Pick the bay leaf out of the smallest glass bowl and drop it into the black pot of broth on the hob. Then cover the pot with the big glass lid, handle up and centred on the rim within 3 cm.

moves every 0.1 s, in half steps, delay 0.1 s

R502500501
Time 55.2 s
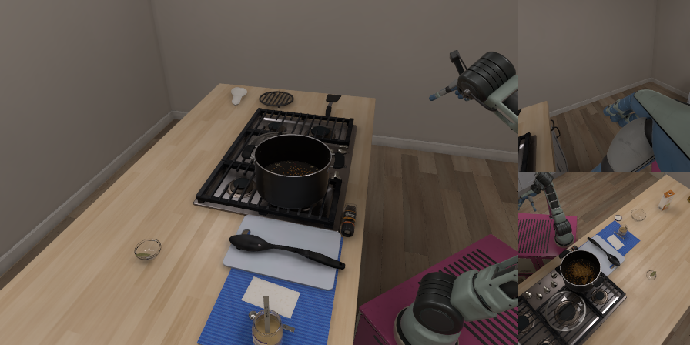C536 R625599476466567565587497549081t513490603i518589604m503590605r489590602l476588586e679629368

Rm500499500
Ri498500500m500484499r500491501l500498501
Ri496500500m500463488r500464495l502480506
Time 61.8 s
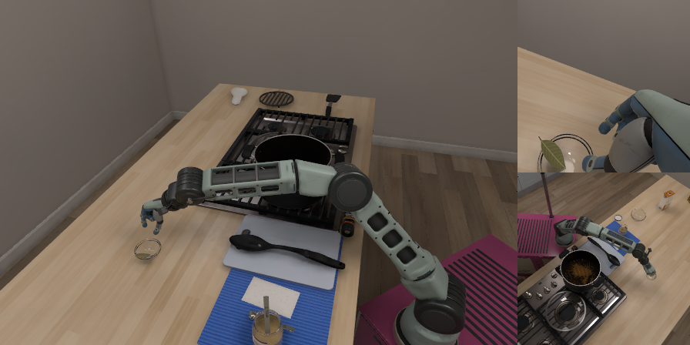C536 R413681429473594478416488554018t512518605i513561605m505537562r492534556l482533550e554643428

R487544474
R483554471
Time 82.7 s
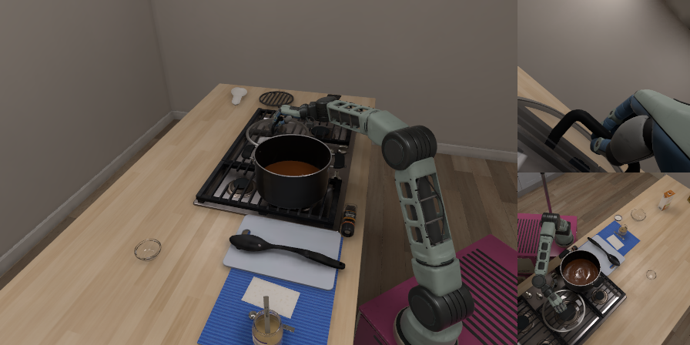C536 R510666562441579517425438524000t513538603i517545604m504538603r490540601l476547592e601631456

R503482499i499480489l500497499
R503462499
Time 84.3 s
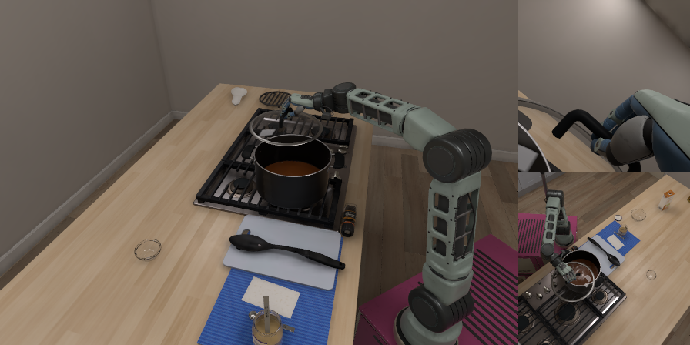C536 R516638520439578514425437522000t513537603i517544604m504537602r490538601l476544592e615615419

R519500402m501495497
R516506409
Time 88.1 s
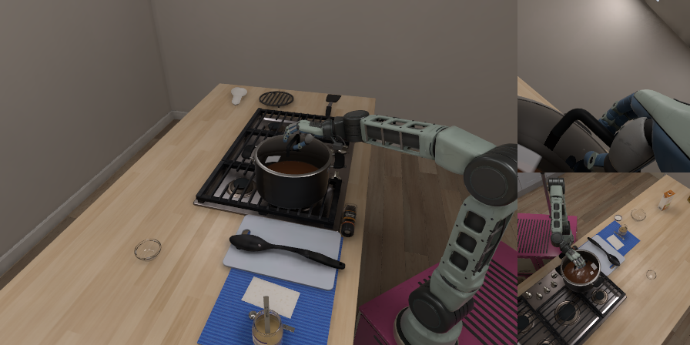C536 R521648493439578514425437521027t513522604i518562605m504561605r489561602l477563592e626612398

R503498499t499488501i499502501m500503500r500503500l500502500
R511486498t499487501
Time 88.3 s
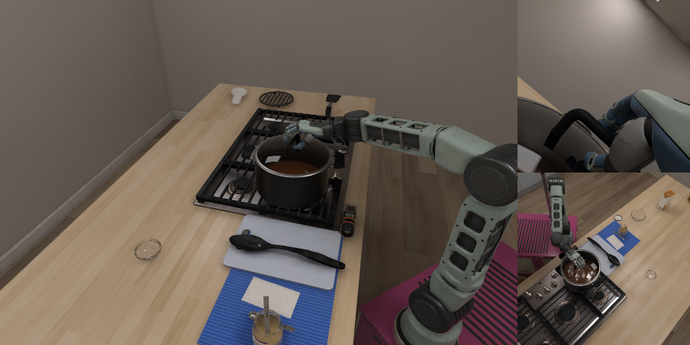C536 R521648493439578514425437521027t513522604i518562605m504561605r489562602l477564592e626612398

R522468496t499486501i500502501l500503500
R533446491t500485500i500505500m500505500r500505500l500505500e508500474
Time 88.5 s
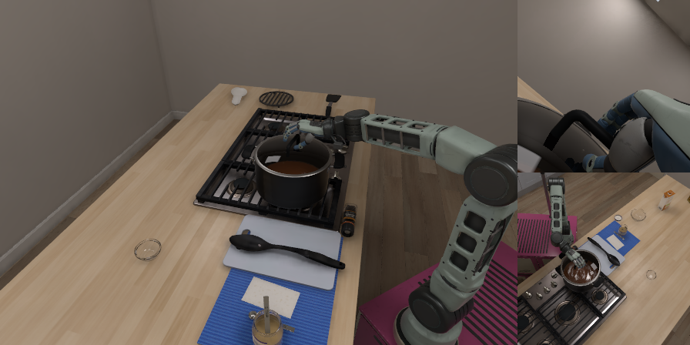C536 R521648493439578514425437521031t513519604i518563605m504563605r489563602l477565592e627612397

R541426490t500498500i500503500m500503500r500503500l500504500
R543412491t501497500i500509500m500509500r500509500l501507500
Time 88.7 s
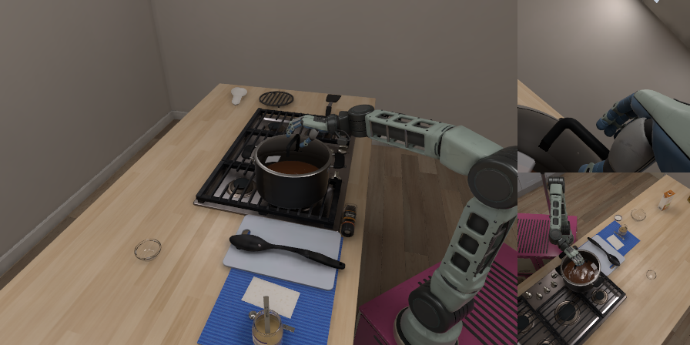C536 R525642492439578514425437521045t512507605i518565606m504565605r489565602l477567592e628612394

R541400490t500501500i500506500m500506500r500506500l500504500
R539402493t500494500i500510500m500510500r500510500l500507499
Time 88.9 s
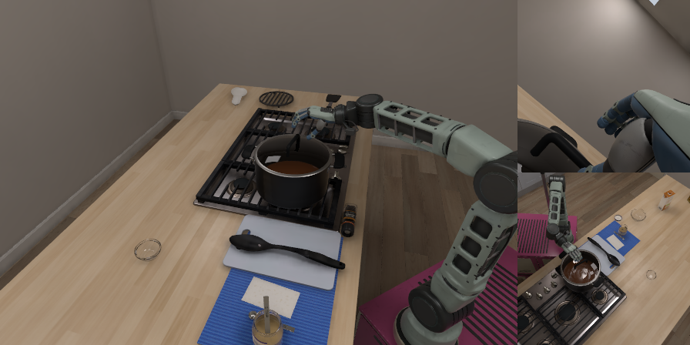C536 R529632491439578514425437521049t512506605i518568606m504568605r489568602l477571592e629612391

R536410493t500497500i500505500m500505500r500505500
R527428492t500493500i500507500m500507500r500507500l500507498
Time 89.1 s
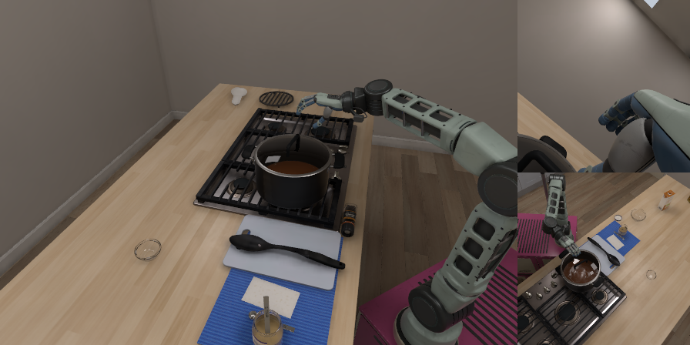C536 R533621490439578514425437521056t512505605i518573606m504573606r489574602l477574592e631612389

R521446495l500505498
R513470499
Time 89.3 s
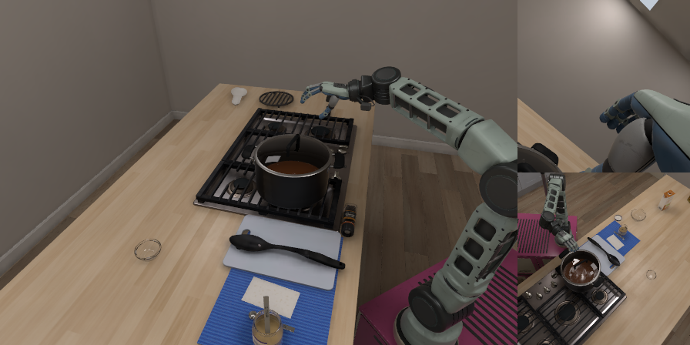C536 R536613489439578514425437521063t512502605i518577606m503577606r489577602l477578591e631613388

R506488499
hold
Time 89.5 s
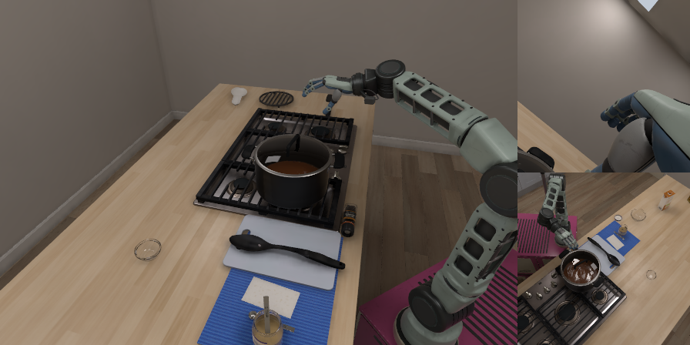C536 R538610489439578514425437521069t512498605i518580606m503580606r489580602l477581589e631613389

hold
hold
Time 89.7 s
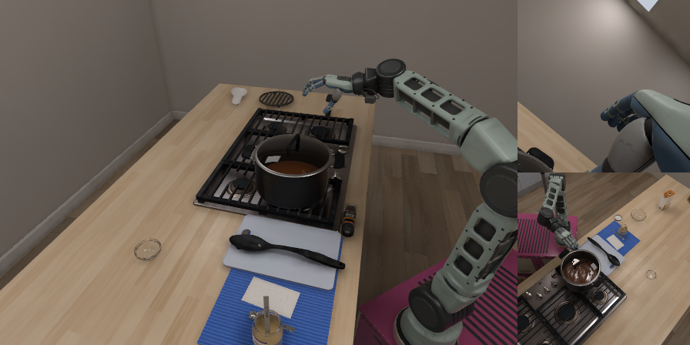C536 R538609489439578514425437521070t512498605i518580606m503580606r489580602l477582589e631613389

hold
hold
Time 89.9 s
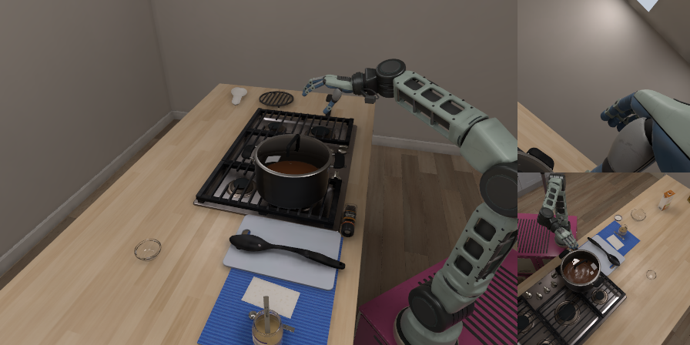C536 R538610489439578514425437521070t512498605i518580606m503580606r489580602l477582589e631613389

hold
hold
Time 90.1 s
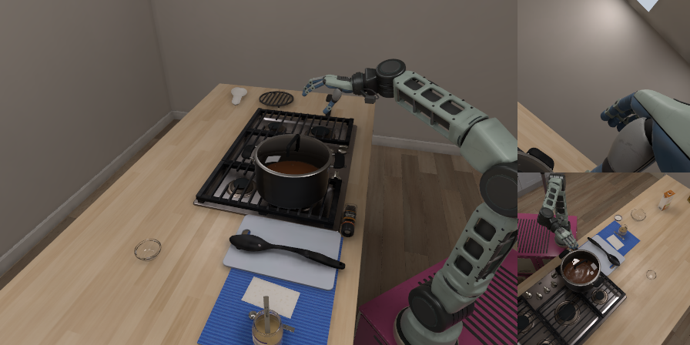C536 R537610489439578514425437521070t512498605i518580606m503580606r489580602l477582589e631613389

hold
hold
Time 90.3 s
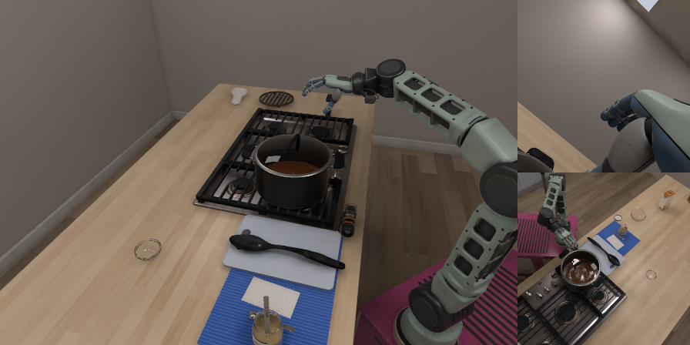C536 R537610489439578514425437521070t512498605i518580606m503580606r489580602l477582589e631613389

hold
hold
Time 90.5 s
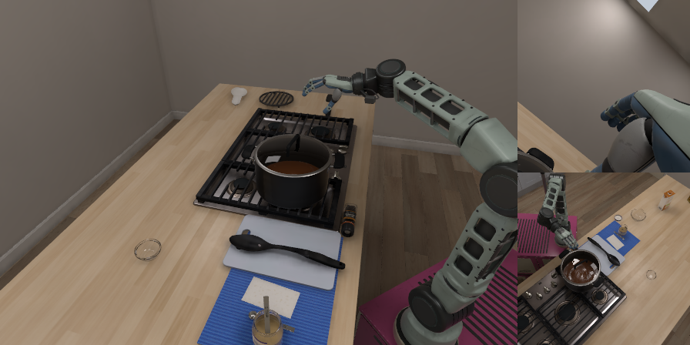C536 R537610489439578514425437521070t512498605i518580606m503580606r489580602l477582589e631613389

hold
hold
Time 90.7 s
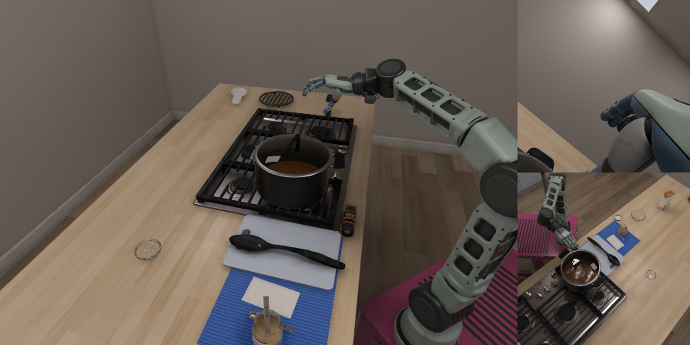C536 R537610489439578514425437521070t512498605i518580606m503580606r489580602l477582589e631613389

hold
hold
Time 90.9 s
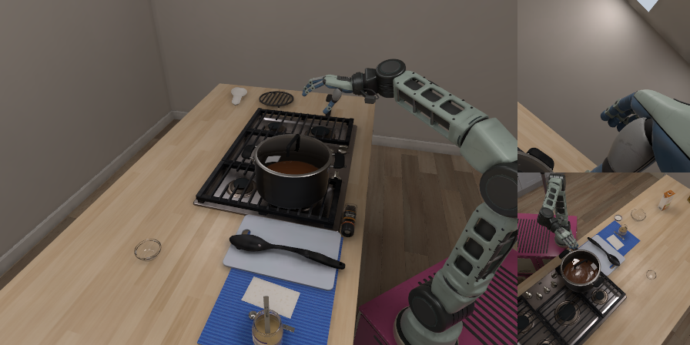C536 R537610489439578514425437521070t512498605i518580606m503580606r489580602l477582589e631613389

hold
hold
